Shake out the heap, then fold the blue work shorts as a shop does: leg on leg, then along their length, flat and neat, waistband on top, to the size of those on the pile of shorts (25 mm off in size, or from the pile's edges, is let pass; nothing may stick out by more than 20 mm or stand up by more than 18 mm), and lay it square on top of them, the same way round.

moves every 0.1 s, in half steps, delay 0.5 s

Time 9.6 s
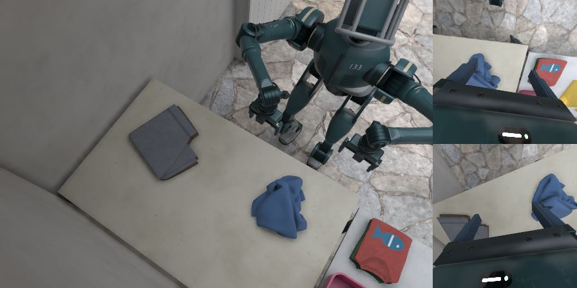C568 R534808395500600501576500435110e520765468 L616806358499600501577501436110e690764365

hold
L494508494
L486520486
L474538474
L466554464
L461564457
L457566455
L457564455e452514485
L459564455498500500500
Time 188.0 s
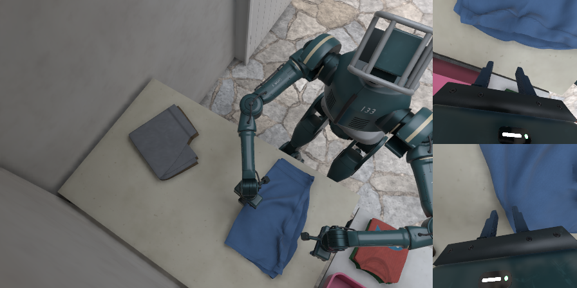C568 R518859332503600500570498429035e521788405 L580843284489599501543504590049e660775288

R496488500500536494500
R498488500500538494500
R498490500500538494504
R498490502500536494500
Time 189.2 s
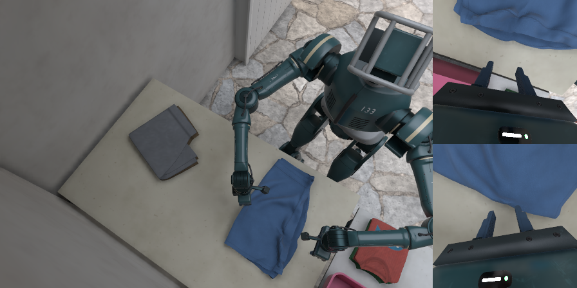C568 R517852333513599492496493400046e517786411 L580843284489599501543504590049e660775288

R498498500500536494500
R498498500500528494500
R498500500498520496500
R498500498498512498500
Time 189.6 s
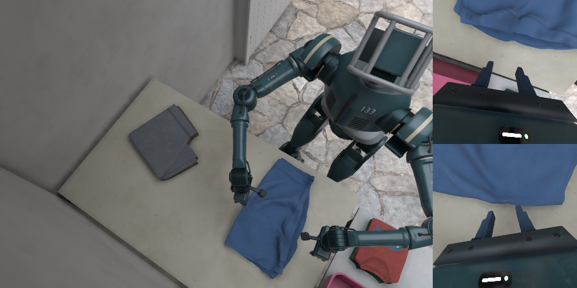C568 R516851332515598488469493405049e515786413 L580843284489599501543504590049e660775288

R500500500
hold
hold
R500500500 L490510510502500500500
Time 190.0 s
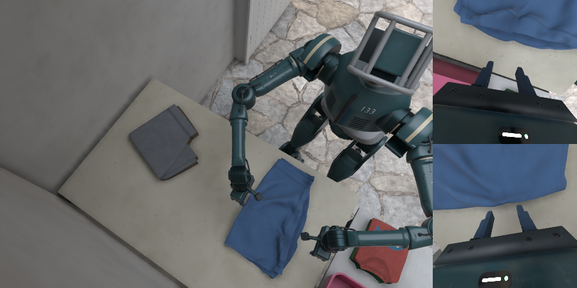C568 R516850332516597484446495416050e514787415 L580843284489599501543504590049e660775288

L478520520504500502503
L464532534506500504500
L453540541508500504500e460516503
L449544545508500504500e454520505
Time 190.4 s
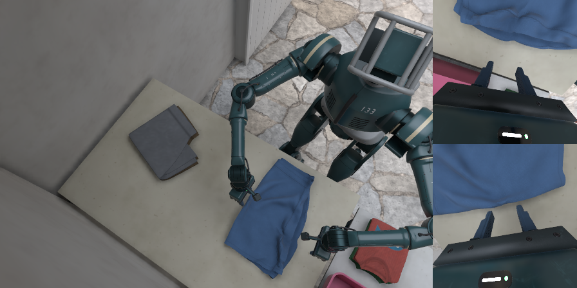C568 R516850332515597483444494417050e514787416 L580843284489599501543504590049e660775288

L449544545508500506500e456520505
L451544545508500506500
L451542543508500506500
L460534535
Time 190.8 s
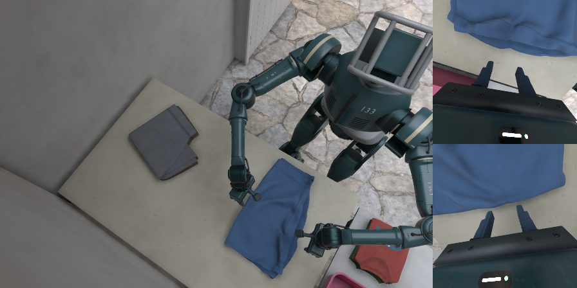C568 R516850332515597483444494417050e514787416 L573849290487599505543501590049e654778288

L470526528504500504500
L484512516
L496504504
hold
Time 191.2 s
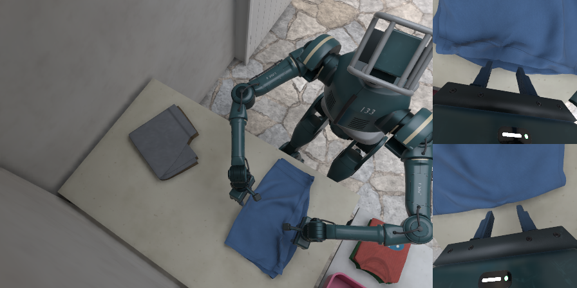C568 R516850332515597483444494417050e514787416 L562858299483598511542497590052e644783290

hold
L496510502
L492520506
L490524508
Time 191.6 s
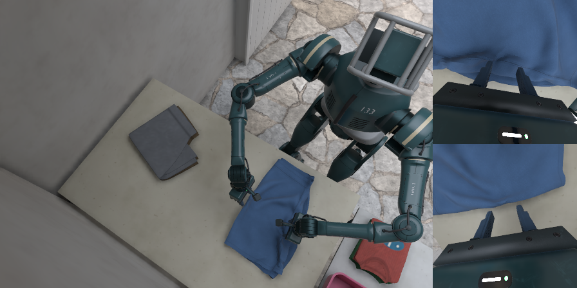C568 R516850332515597483444494417050e514787416 L558861303482597513542496590052e640786291

L490522506
L490524506
L490524506
L494516504
hold
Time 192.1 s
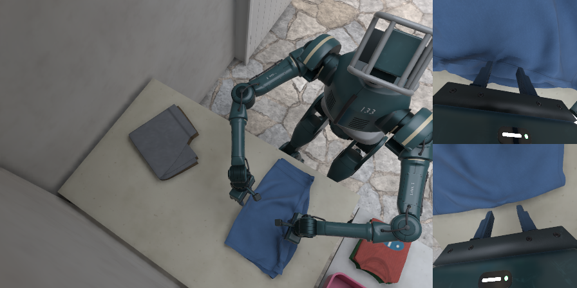C568 R516850332515597483444494417050e514787416 L557865304482597513543496590052e638788292

hold
hold
hold
L500504500
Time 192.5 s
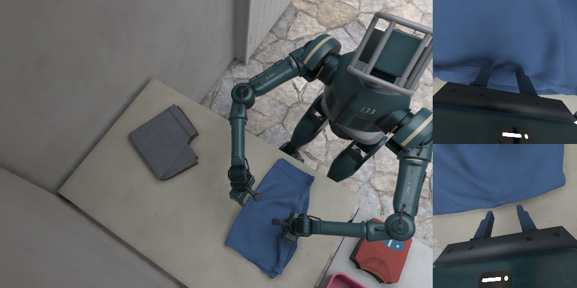C568 R516850332515597483444494417050e514787416 L555869304482597513542496590052e636790293

L500508500
L500512500
L500514500
L500514500
L500514500498500498500
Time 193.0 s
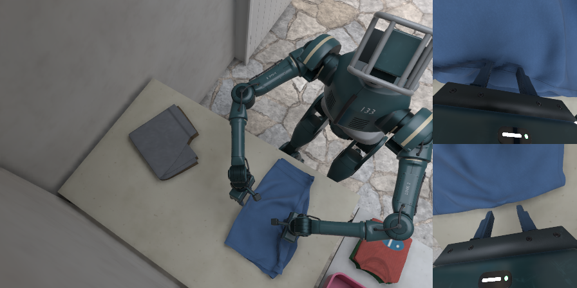C568 R516850332515597483444494417050e514787416 L555869305481597512542497590052e636790293

L500498500500500500500
hold
hold
hold
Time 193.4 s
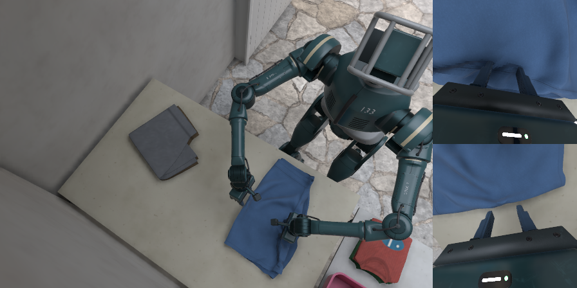C568 R516850332515597483444494417050e514787416 L555871305481597512542497591052e635791293

hold
hold
hold
L500502500500500498500
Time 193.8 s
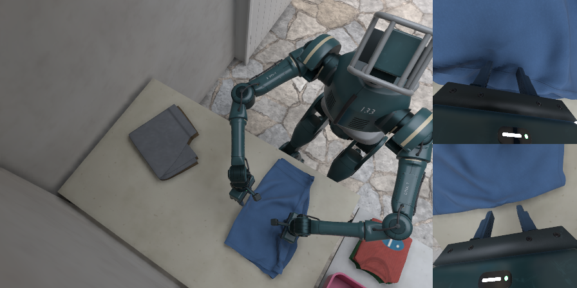C568 R516850332515597483444494417050e514787416 L555871305481597512542497590052e636791293

hold
L500502500
L500502500
L500504500
L502504500
L504504498
L508502494
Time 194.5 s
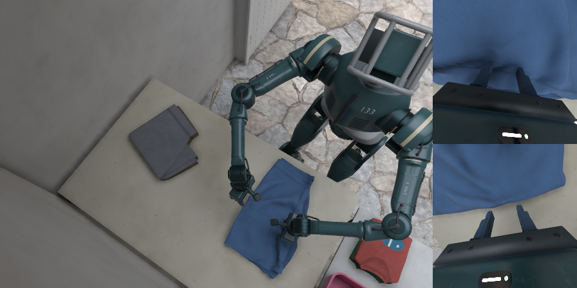C568 R516850332515597483444494417050e514787416 L555871305482598512542496591052e635791294

L510502492
L512502490
L514504490
L516504490
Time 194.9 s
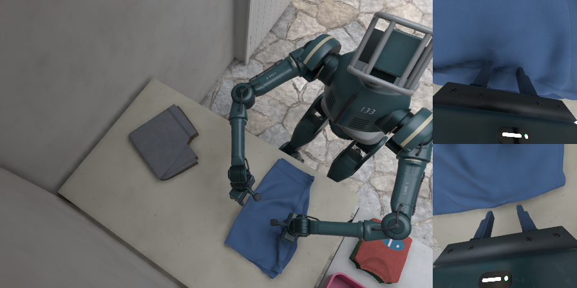C568 R516850332515597483444494417050e514787416 L555872305482598512542496590052e635792294

L518504490
L518502488
L516502488
L516502488
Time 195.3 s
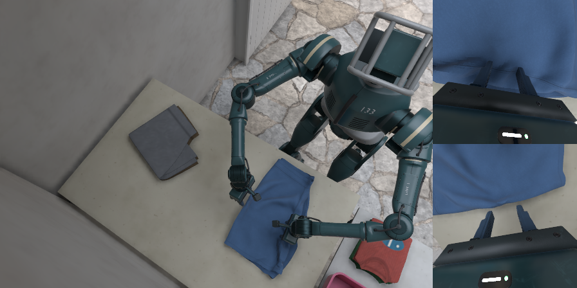C568 R516850332515597483444494417050e514787416 L557873303482598512542496590052e638792293

L516502490
L514504492
L512504492
hold
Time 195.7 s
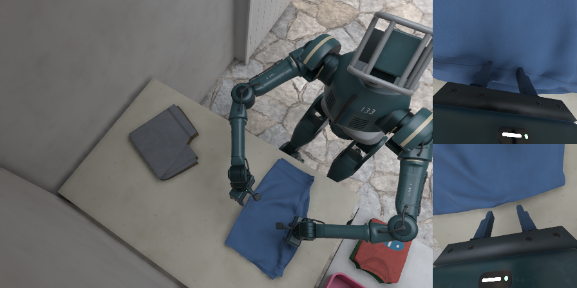C568 R516850332515597483444494417050e514787416 L561873301482598512542497590052e641791292

L504502498
hold
hold
hold
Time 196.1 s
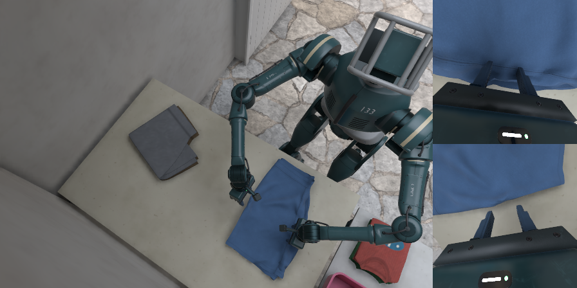C568 R516850332515597483444494417050e514787416 L564873299482598512543497590052e644791291

R504508496502500502503 L500498500
R508518492504500504506 L500492500
R514528488508500506500 L502486500500500500500
R516534488510500508504 L502482498
R514536488510500510500 L502484498
R510534490508500510500 L502488498
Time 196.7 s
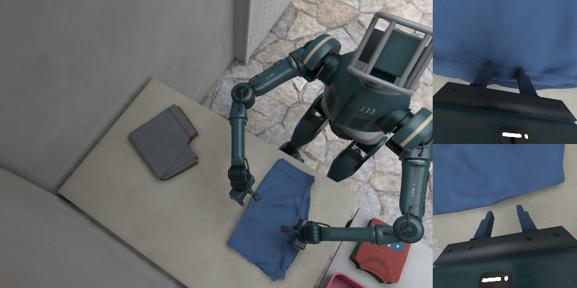C568 R516850332515597483444494417050e514787415 L564873298482598512542497590052e644791291

R510530492 L506494496504498506500
R510528492502500502500 L512498494510496512500
R508526494 L520502490512494514500
R508524494 L524502486512494514500
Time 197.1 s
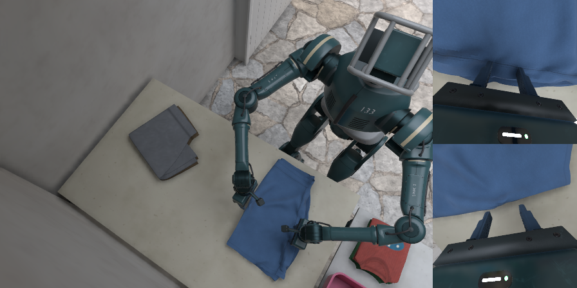C568 R519857330510599490445497417060e519789409 L565870298482598512542497590052e645790291

R504518496 L524504486510494510500
R502512498 L518502488508496508500
R500508500 L510502494
R500504500 L504500496
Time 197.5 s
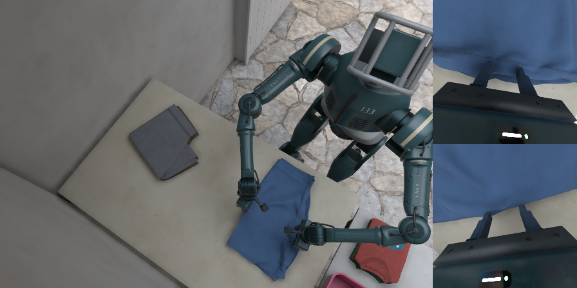C568 R521863328507599492445497417060e522792405 L567869297476596516541495591052e651790290

hold
hold
R500504500 L500504500498500502500
R500510500502500500500 L500508502496500504500
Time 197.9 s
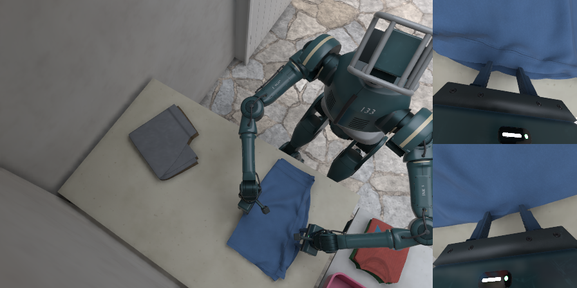C568 R521866328507599492445497417060e523793405 L571870295469593521538492592052e658791290

R500516500 L500510502494500504500
R500516500502500498500 L500510502494500504500
R498516500502500498500 L500510502494500504500
R500514500 L500508500494500504500
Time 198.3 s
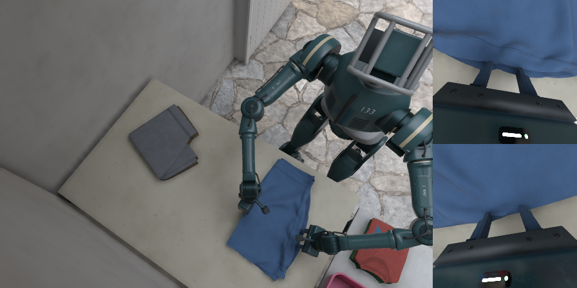C568 R522867328507599492445497417060e523794404 L571870294468593520538493592052e658791290

R502508500502500500500 L500506500
L500504502498500500500
hold
R498500500
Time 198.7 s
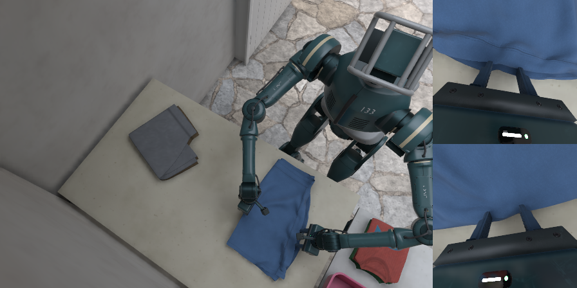C568 R521870328508599494445499417059e525795403 L571872295465592516538498592052e659792290

hold
R500502500
R500504500
R500506500
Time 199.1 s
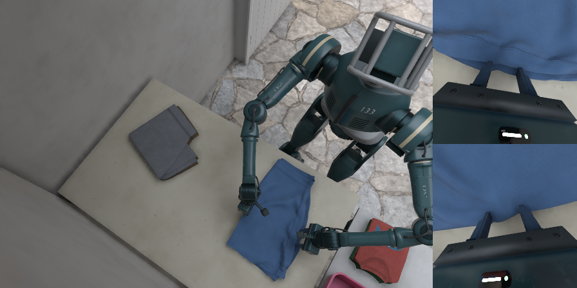C568 R522871328508600495445500417059e526796402 L571873295465593514538500592052e659792290

R500506500
R500506500
R500506500
hold
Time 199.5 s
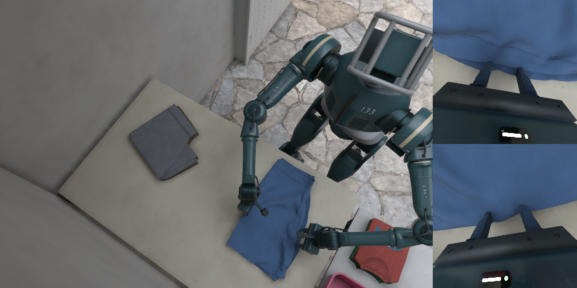C568 R521871328508600495445500417059e526796402 L571872295465593514538500592052e659792290

R502504500
R502506500500500500492
hold
hold
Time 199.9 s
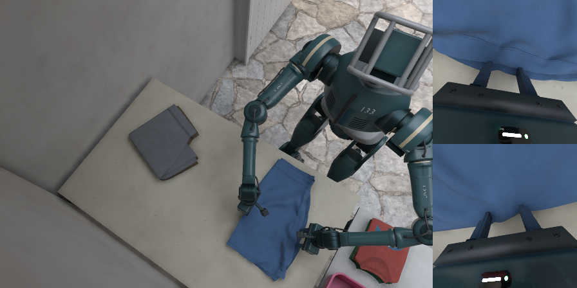C568 R521872328508600495445500417060e526796402 L571872295465593514538500592052e659792290

R500506500
R498506500500500500493
hold
R500504498
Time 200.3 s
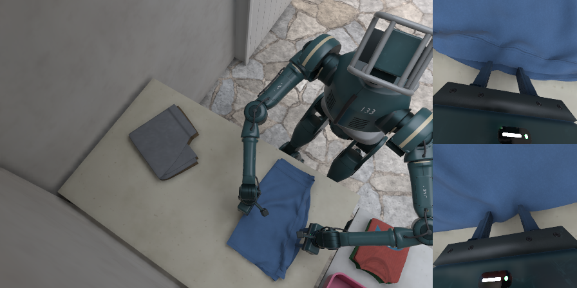C568 R522873328508600494445500417052e526797402 L571872295465593514538500592052e659792290

hold
R500504500500500500492
R500506500
hold
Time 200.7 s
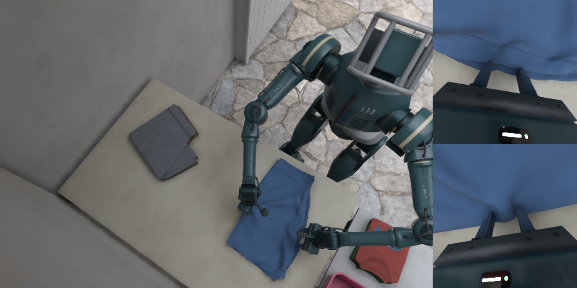C568 R521873328508600495445500417045e526797402 L571872295465593514538500592052e659792290

hold
R498506500500500500492
hold
hold
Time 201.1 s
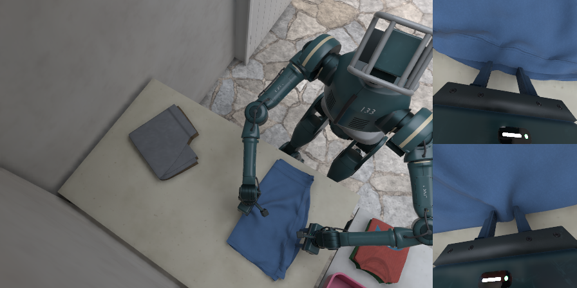C568 R522874328508600495445500417037e527797402 L571872295465593514538500592052e659792290

R500504500
R500506500500502500493
hold
R500506500
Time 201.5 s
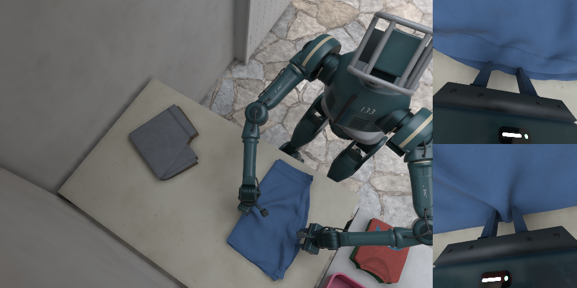C568 R521874328508600495445500417029e527797401 L571872295465593514538500592052e659792290

hold
hold
R500506500
R500508500498500500490
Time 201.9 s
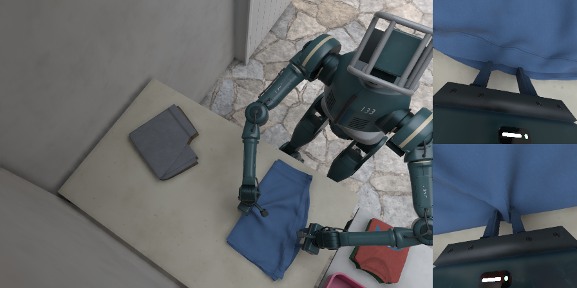C568 R521874328508600495444500417023e527797401 L571872295465593514538500592052e659792290

R500508500498500500490
R500506500500500500500
hold
R500508502500500500494
hold
R500506502500500500494
R498508502502500500500
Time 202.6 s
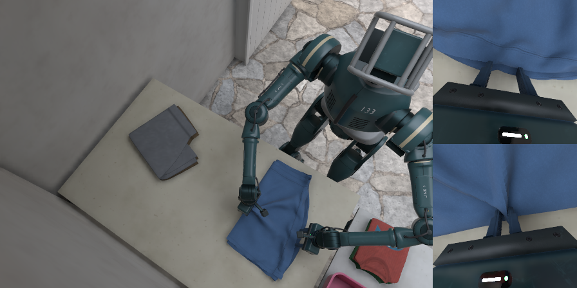C568 R521874327508600494444499417015e527798402 L571872295465593514538500592052e659792290

R498508502502500500495
R500508502502500500495
R498508502500500500500
hold
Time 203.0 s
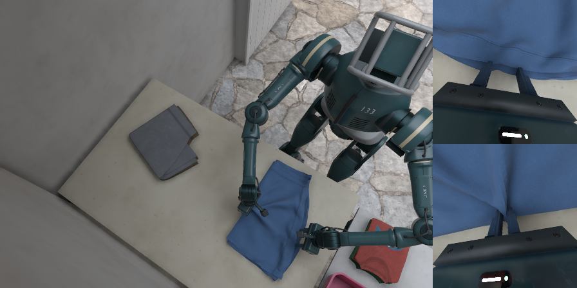C568 R522874327508599494444499417010e527798402 L571872295465593514538500592052e659792290

hold
R498506502500500500490
hold
R498508502
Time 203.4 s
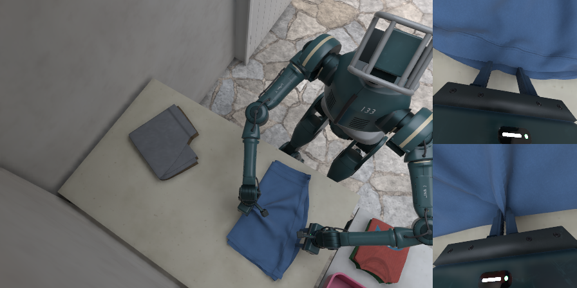C568 R522874327508600495444500417006e527798401 L571872295465593514538500592052e659792290

hold
hold
hold
hold
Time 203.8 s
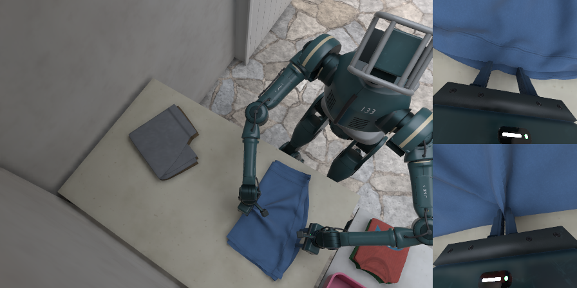C568 R522874327508600494444499417005e527798402 L571872295465593514538500592052e659792290

L498502498
L496504498
L496506500
L496504502
hold
L498502500
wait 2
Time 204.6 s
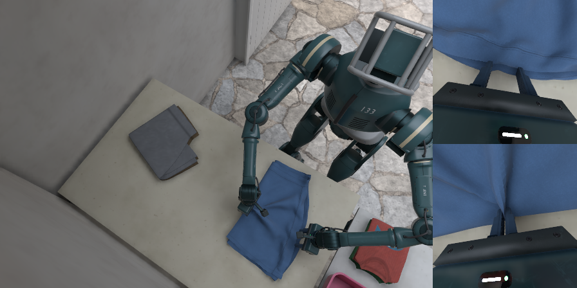C568 R522874327508599494444499417005e527798402 L571873295465593514538500592052e659792290

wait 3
L498504498
L498508498
L500510500
L500510500
hold
L500510500500500498493
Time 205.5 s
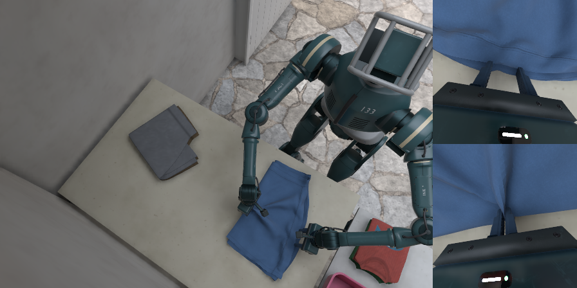C568 R522874327508599494444499417005e527798402 L570873295465593514538500592052e658792290

hold
hold
L502508500
L502508500500500500494
hold
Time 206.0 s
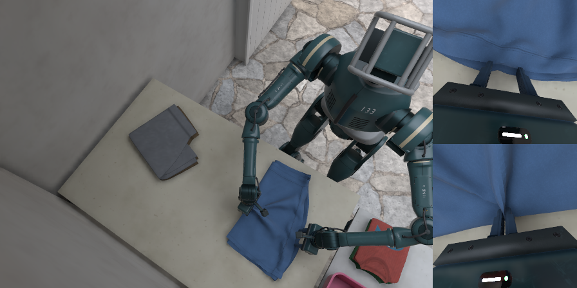C568 R522874327508599494444499417005e527798402 L570873295465592514538500592048e658793290

L502510500
hold
L502510500500500498492
hold
